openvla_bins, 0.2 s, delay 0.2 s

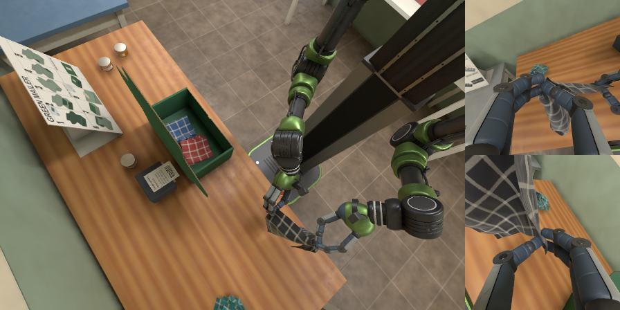R 131 182 711, -36 91 21, -76 -16 -63, 0, tips 0 -5 144, 12 6 146, -12 7 146. L 235 237 581, -72 66 22, -43 -68 59, 0, tips 0 5 142, 12 -6 145, -12 -7 145. Base. Camera 934, 12 -32 -94

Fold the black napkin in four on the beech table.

125 117 125 141 116 134 0 128 128 128 128 128 128 128 128 128 126 127 133 137 121 126 0 128 128 128 128 128 128 128 128 128 128 128 128
